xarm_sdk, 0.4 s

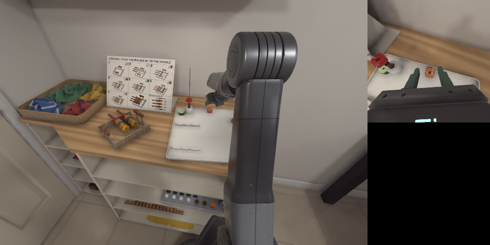R 583 422 197, 38 55 -74, 83 -56 0, 47. Base. Head 40 39. Camera -103 56 673, 60 49 -63, 64 -77 0
arm.set_servo_cartesian([582.7, 421.5, 196.9, 179.9, -42.0, 56.1])
arm.set_gripper_position(361)
base.move(0.0, 0.0, 0.0)
head.move(39.6, 39.0)

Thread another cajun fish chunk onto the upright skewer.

arm.set_servo_cartesian([587.0, 426.3, 175.6, 179.9, -41.9, 56.6])
head.move(39.5, 39.0)
